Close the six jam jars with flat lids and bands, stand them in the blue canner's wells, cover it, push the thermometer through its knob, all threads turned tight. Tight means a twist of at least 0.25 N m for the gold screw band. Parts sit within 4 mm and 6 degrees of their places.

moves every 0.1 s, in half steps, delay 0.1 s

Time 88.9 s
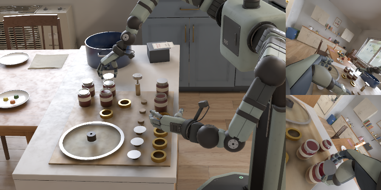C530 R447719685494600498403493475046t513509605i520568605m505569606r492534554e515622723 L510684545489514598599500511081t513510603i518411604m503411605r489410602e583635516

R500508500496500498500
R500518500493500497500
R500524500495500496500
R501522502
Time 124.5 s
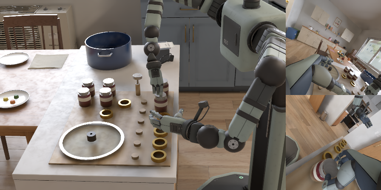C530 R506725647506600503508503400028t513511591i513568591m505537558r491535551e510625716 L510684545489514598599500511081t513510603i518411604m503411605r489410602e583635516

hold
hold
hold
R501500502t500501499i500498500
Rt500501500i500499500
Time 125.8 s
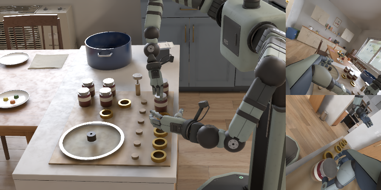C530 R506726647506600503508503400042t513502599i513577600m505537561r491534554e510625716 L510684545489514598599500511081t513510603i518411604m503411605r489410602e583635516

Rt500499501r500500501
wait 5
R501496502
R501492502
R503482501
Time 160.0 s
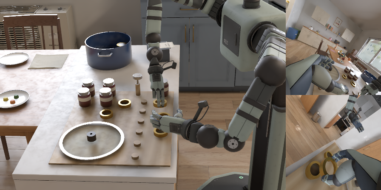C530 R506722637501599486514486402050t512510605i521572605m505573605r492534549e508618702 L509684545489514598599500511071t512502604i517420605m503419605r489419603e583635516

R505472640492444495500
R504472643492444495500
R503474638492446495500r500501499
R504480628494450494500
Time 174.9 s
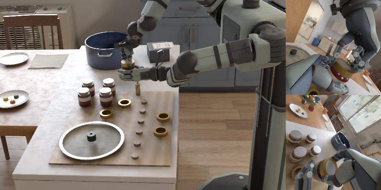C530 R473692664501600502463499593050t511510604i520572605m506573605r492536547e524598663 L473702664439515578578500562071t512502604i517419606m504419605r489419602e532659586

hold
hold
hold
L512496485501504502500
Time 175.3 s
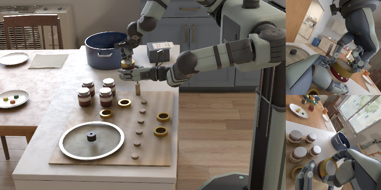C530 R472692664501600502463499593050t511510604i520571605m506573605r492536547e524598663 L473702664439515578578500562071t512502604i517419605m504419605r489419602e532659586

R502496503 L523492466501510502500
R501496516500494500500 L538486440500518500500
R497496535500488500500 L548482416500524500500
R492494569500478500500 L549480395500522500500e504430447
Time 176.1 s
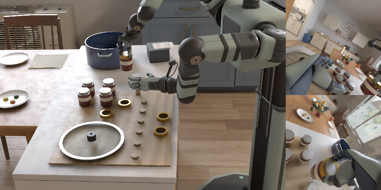C530 R468692692501600501437500578050t511510604i520571605m506573605r492536547e525591686 L487695628459515590591500541071t512502604i517419605m504419605r489419602e535639561

R485494628501456502500 L535478373501516502500e568478370
R484494630501458502500 L536478375500518500500e574470393
R484494634501458502500 L536480375500518500500e570462417
R483494632500458500500 L533480378500516500500e560462442
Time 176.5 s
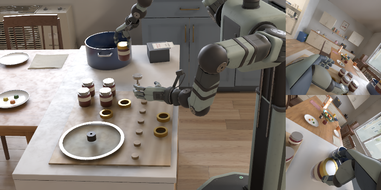C530 R464691719500600501416499554050t511510604i520571605m507573605r492536547e532591713 L494691602470514594595500530071t512502604i517419605m504419605r489419602e550633538

R483496632500456500500 L533480378500516500500e566472443
R484496630501456502500e534536585 L532478377500516500500e579482437
R485494628501456502500t506540487e510532548 L532480377500516500500e575492447
R484492627501456502500e492540536 L531482382500516500500e564502459
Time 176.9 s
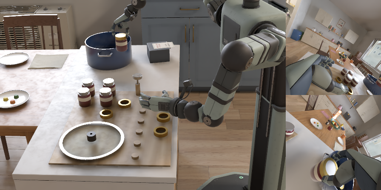C530 R460691747499600500403499526050t512510604i520571605m507573605r492536547e539598731 L501687576481514597598500519071t512502604i517419605m504419605r489419602e565628526

R482490623503456501500e488558548 L529482393500514500500e563512462
R483498613500462500500 L523486421500510500500e551516469
R487504599500468500500 L515490450500506500500e529516482
R492508565501478502500 L508494478500504500500e506510494
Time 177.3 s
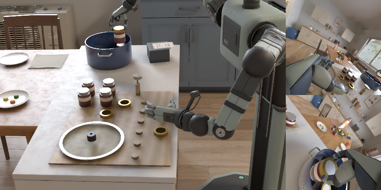C530 R457692771500600500400500498050t513509604i520571605m506572605r492536547e537612741 L505684559488514598599500512071t512502604i517419605m504419605r489419602e576630519

R497506535501488502500 L505498492
R500500512
R503496501501500502500
hold
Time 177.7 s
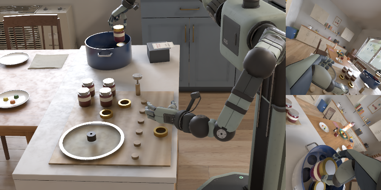C530 R456693776499600500400499492050t514509604i520571605m506572605r492536547e536617744 L505684558489514598599500511071t512502604i517419605m504419605r489419602e576630519

R503494498
hold
hold
hold
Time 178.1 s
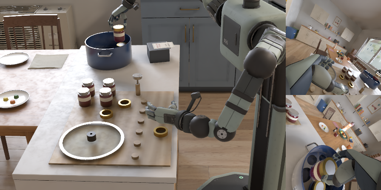C530 R456693776499600500400499493050t514509604i520571605m506572605r492536547e536617744 L505684558489514598599500511071t512502604i517419605m504419605r489419602e576630519

hold
R502494496
R504492495
hold
hold
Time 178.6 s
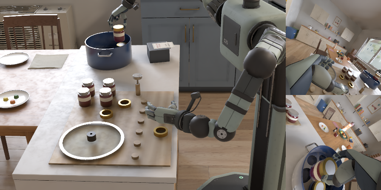C530 R456693775499600500400499493050t514509604i520571605m506572605r492536547e536616744 L505684558489514598599500511071t512502604i517419605m504419605r489419602e576630519

hold
R502510499
R502528499
R502550499
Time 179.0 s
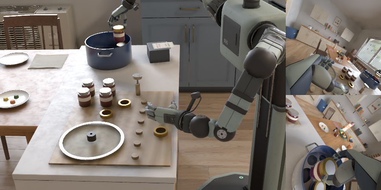C530 R456696775499600500400499493050t514509604i520571605m506572605r492536547e536618744 L505684558489514598599500511071t512502604i517419605m504419605r489419602e576630519

R502566499
R503576498
R503574498
R503568498501500502500
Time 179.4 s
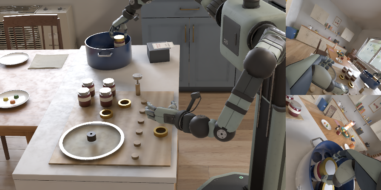C530 R456711775499600500400499493050t514509604i520571605m506572605r492536547e533628746 L505684558489514598599500511071t512502604i517419605m504419605r489419602e576630519

R504562500
R503550498t502540487
R503540498
R503526498
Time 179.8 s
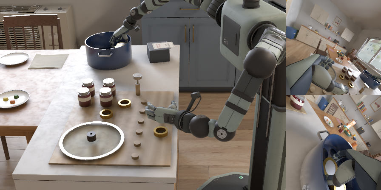C530 R456723775499600501400499493050t513509604i520571605m506572605r492536547e531637746 L505684558489514598599500511071t512502604i517419605m504419605r489419602e576630519

R503516498
hold
R503498498
hold
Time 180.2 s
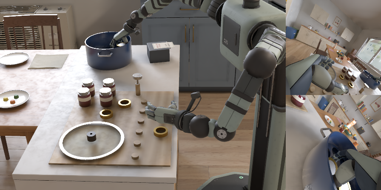C530 R456726775499600501400499493050t512509604i520571605m506572605r492536547e530639746 L505684558489514598599500511071t512502604i517419605m504419605r489419602e576630519

hold
R503498498t503531492i498484498m499483496
Rt501511499i499495500m500494499
R505496497t500499500i500501500m501500500
Rm500501500
Ri500501500
Rt501500500i500501500m500501500
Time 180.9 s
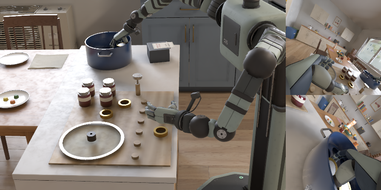C530 R456726775499600501400499493054t511507604i520574605m506574605r492536547e530639746 L505684558489514598599500511071t512502604i517419605m504419605r489419602e576630519

Rt501498500i500503500m500503500
R503494498t501494499i500507500m500507500r500499502
R503484498t501488499i500509500m500509500r500498505
R503466498t502486499i500508500m499509500r500498506
R504440495t502488499m499504500r500498505
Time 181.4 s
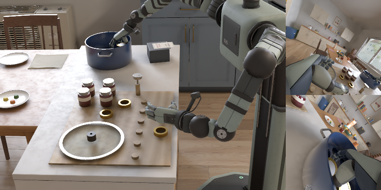C530 R455724775499600501400499493068t511502604i520582606m506582605r492535550e531637746 L505684558489514598599500511071t512502604i517419605m504419605r489419602e576630519

R507422488500498500500t503490499i500501500r500499504
R516422466500496500500i500499500m500498500r500500503
R525438439500492500500t504494499i500498500m500497500
R535464406500488500500t504496500i500497500m500497500
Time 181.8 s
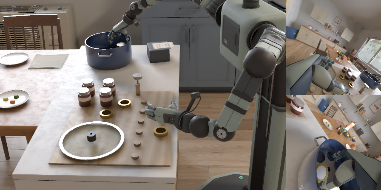C530 R457711771498600500400498490077t512494604i520584606m505584605r492534555e534621744 L505684558489514598599500511071t512502604i517419605m504419605r489419602e576630519

R536486382500484500500t500504501m500497500e508434471
R538502371499482498500t499506501e504444469
R539506368499480498500m500499500e497454466
R541508369499480498500e493462467
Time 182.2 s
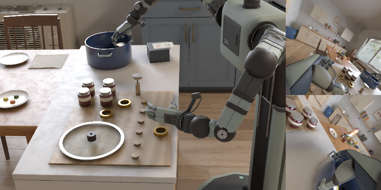C530 R464708746498600500402499478072t513496605i520581606m505581605r492534555e535609738 L505684558489514598599500511071t512502604i517419605m504419605r489419602e576630519

R540510367500480500500t499501500e490470466
R540510367500480500500e484478465
R542510366499482498500e479484464
R539508365499482498500
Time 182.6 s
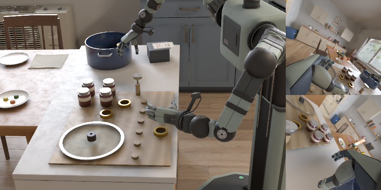C530 R472710718499600501406499465070t513498605i520581606m505581605r492534555e532603731 L505684558489514598599500511071t512502604i517419605m504419605r489419602e576630519

R540510367499480498500
R540512370500480500500
R539514368498480501500
R540520370497482499500
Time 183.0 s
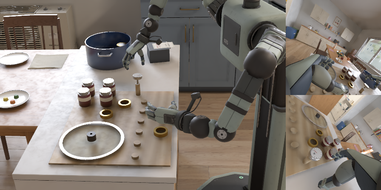C530 R480713690499600501412499452070t513498605i520581606m505581605r492534555e525602720 L505684558489514598599500511071t512502604i517419605m504419605r489419602e576630519

R541524369499480498500
R540526367500480500500
R539526368500482500500
R540528370499482498500
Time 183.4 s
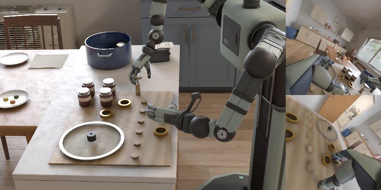C530 R488718662499600500420500440070t513498605i520581606m505581605r492534555e514605700 L505684558489514598599500511071t512502604i517419605m504419605r489419602e576630519

R540528370498480501500
R539528372498480501500
R540528370500480500500
R538526371500482500500
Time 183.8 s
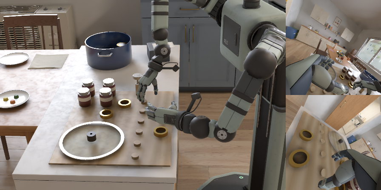C530 R496724634500600500429500430070t513498605i520581606m505581605r492534555e511611675 L505684558489514598599500511071t512502604i517419605m504419605r489419602e576630519

R541526371497482499500
R536528386497484499500
R530530402500484500500
R522524434
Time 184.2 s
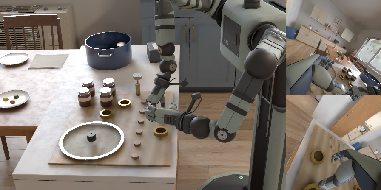C530 R504731608500600500438500421070t513498605i520581606m505581605r492534555e515619656 L506684557489514598599500511071t512502604i517419605m504419605r489419602e576630519

R513516465498494501500
R505510490
R502502499
hold
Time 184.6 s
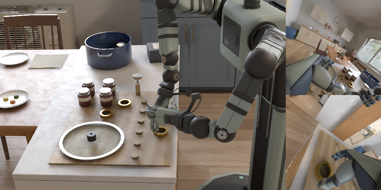C530 R506734601500600500442500419070t513498605i520581606m505581605r492534555e515622652 L505684558489514598599500511071t512502604i517419605m504419605r489419602e576630519

hold
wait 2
R499500506
R498502508
hold
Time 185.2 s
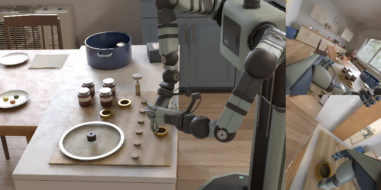C530 R506734601500600500442500419070t513498605i520581606m505581605r492534555e515622652 L505684557489514598599500511071t512502604i517419605m504419605r489419602e576630519

hold
R501498502
hold
R501500502t500501500i500499500m500498500
R501514502t500505500i500496500m500495500
R502530503
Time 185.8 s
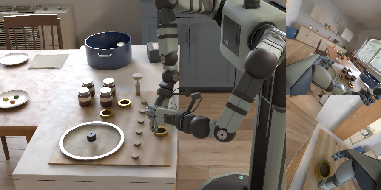C530 R505735602500600500442500419069t513498605i520580606m505580605r492534555e515623652 L505684557489514598599500511071t512502604i517419605m504419605r489419602e576630519

R502530503t500504500i500496500m500495500e486536504
R501520502500500500500t500504500i500496500m500495500e487528509
R501510502t500504500i500496500m500495500e493516504
R501502502t500504500i500496500m500495500e498506501
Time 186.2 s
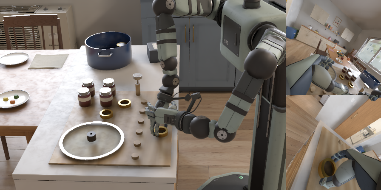C530 R506740602500600500442500419058t513504605i520575606m505574605r492534555e513629653 L505684557489514598599500511071t512502604i517419605m504419605r489419602e576630519

Rt500501500i500496500m500495500
Rt500499500i500496500m500501500
Ri500496500m500501500
Ri500496500
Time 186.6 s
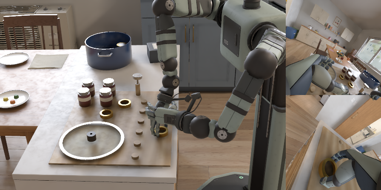C530 R506740602500600500442500419055t513504605i520571606m505572605r492534555e513629653 L505684557489514598599500511071t512502604i517419605m504419605r489419602e576630519

Rt501515500i499495500m500492499r500500499
Rt502531496i499488499m500485497r500500497
R502490503t503542490i498481497m499480495e495500508
R500480504e494490516
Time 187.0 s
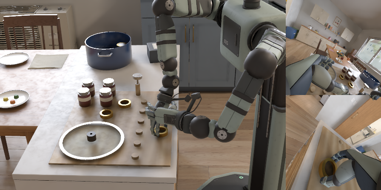C530 R505740602500600500442500419051t513507605i520570606m505570605r492534553e512629654 L505684557489514598599500511071t512502604i517419605m504419605r489419602e576630519

R491468513498498501500t503540489i498479496m499479494r500500498e494478523
R479460526498496501500r500500498e492468536
R454458554495492503500r500500498
R431460578493488504500
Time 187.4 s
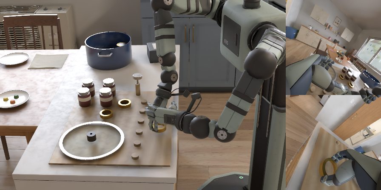C530 R502734605499600499443499418050t513508605i520570606m504570605r492534551e510622662 L505684557489514598599500511071t512502604i517419605m504419605r489419602e576630519

R416464595492486505500t502539488r500500498
R409466599491486504500
R409466602491484504500
R407466603490484507500t502539489r500501498
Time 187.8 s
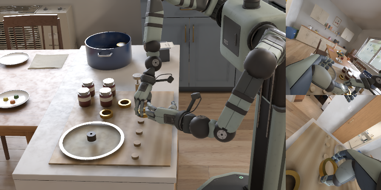C530 R484726624496600492452492413050t513508605i520569606m504570605r492534549e507618684 L505684558489514598599500511071t512502604i517419605m504419605r489419602e576630519

R409466602490484507500
R409466602491484504500
R407466603491484504500
R409470599491484504500m501479494r500501499
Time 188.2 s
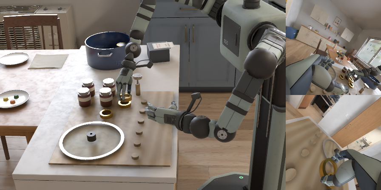C530 R464719645494599485463484409050t513508605i520569606m504570605r492535547e507621702 L505684558489514598599500511071t512502604i517419605m504419605r489419602e576630519

R417476589491486504500
R431484578491488501500
R454494554494492502500
R476500530
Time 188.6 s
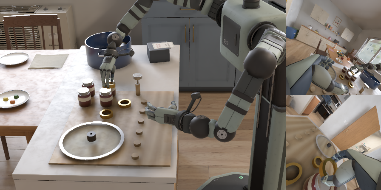C530 R447715663494597478473477407050t512508605i521569606m506570605r492536546e506632711 L505684558489514598599500511071t512502604i517419605m504419605r489419602e576630519

R492502510498498501500
hold
R503498501
hold
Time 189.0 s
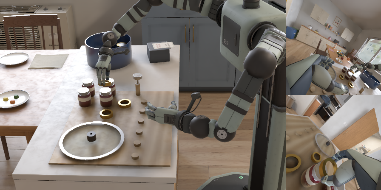C530 R445715665494597476474476407050t512508605i521569606m506570605r492536546e506634711 L505684558489514598599500511071t512502604i517419605m504419605r489419602e576630519

hold
hold
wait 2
R503498498
R505498497
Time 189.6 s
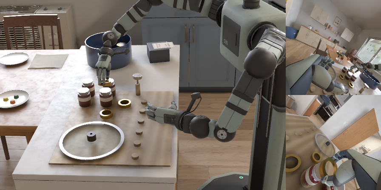C530 R445715665494597476474476407050t512508605i521569606m506570605r492536546e506634711 L505684558489514598599500511071t512502604i517419605m504419605r489419602e576630519

hold
hold
Rt504539489
R503502501
R503518501
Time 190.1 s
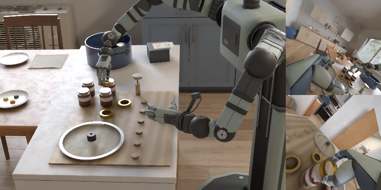C530 R446715664494597477474476407050t512508605i521569606m506570605r492536546e506634711 L505684558489514598599500511071t512502604i517419605m504419605r489419602e576630519

R504532500497500499500
R504528500
R503516501
R501504494
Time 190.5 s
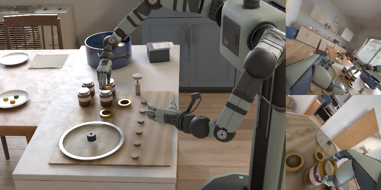C530 R446721664494597475474475407050t513508605i521569606m506570605r492536546e505639711 L505684558489514598599500511071t512502604i517419605m504419605r489419602e576630519

R501500490503500501500
R500500488512500497500
R500504488525500494500
R499504491531500492500
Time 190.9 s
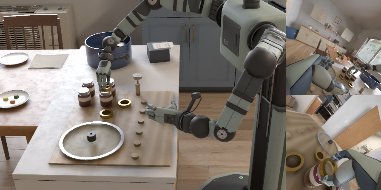C530 R445722662496599484473484405050t513508605i521569606m506570605r492536546e504637706 L505684558489514598599500511071t512502604i517419605m504419605r489419602e576630519

R501504494531500492500
R502504499520500494500
R502504503
hold
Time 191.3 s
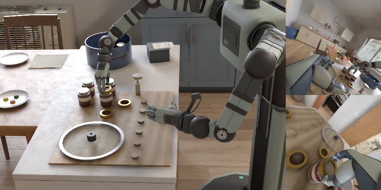C530 R445723662501600499473499404050t513508605i521569606m506570605r492536546e503633700 L505684557489514598599500511071t512502604i517419605m504419605r489419602e576630519

R503500505
hold
Rt505539489m499479494
hold
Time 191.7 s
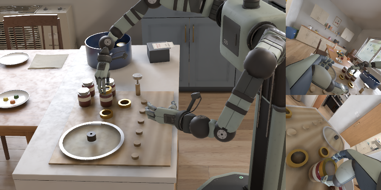C530 R445723663501600498473499404050t513508605i521569606m506570605r492536546e503633700 L505684558489514598599500511071t512502604i517419605m504419605r489419602e576630519

R503504501 L503498501
R503510501500504500500 L503498501
R503510501500522500500
R503506501500544500500 L503498501
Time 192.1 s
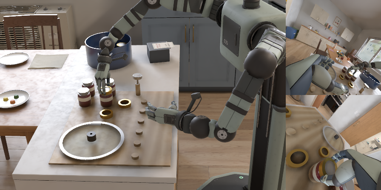C530 R445724662500600498467499406050t515507605i520569605m505570605r492536546e504633700 L506684558489514598599500511071t512502604i517419605m504419605r489419602e576630519

R501506502500576500500e507460500
R501506502500602500500t502540489
R502506503500614500500
R502506503500614500500
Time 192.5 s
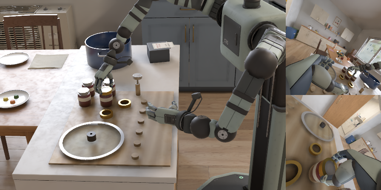C530 R445724662500600498417499445050t514507605i520569605m505570605r492536546e506623698 L506684557489514598599500511071t512502604i517419605m504419605r489419602e576630519

R502504503501592502500
R502502503501564502500
R502492503500536500500t501540489m500480495
R505476504500512500500 L500496507
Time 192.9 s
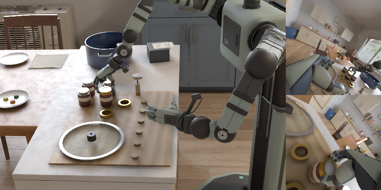C530 R445724662499600499400499492050t514507605i520569605m505570605r492536546e506620691 L505684557489514598599500511071t512502604i517419605m504419605r489419602e576630519

R509448503500490500500 L495500522500502500500
R522426505500474500500e527446538 L488504544500504500500
R545416507500448500500e538438566 L472510575500508500500
R566418510500422500500 L458514605500512500500
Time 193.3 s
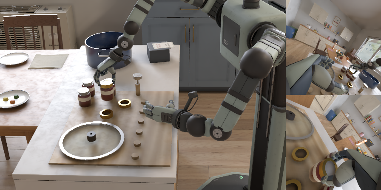C530 R450711663499600499404499473050t512507605i521569605m506570605r492536546e512610698 L502685565492514599600500508071t512502604i517419605m504419605r489419602e571631522

R579422511500402500500 L448518626500514500500
R583428511500392500500 L445520633498514501500
R576434508499388498500 L446522630498512501500
R564444504499388498500 L447520627500512500500
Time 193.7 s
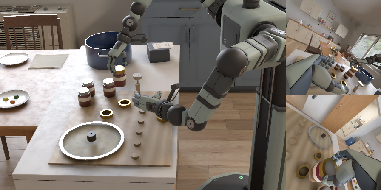C530 R466697665500600499447499415050t512507605i521569605m506570605r492536546e522601713 L491690592502514599600500498071t512502604i517419605m504419605r489419602e554635533

R544462502500386500500 L446520630500514500500
R523480502502388499500 L447520627500514500500
R510492501502388499500 L445522628500514500500
R504498500502388499500 L447522627500512500500
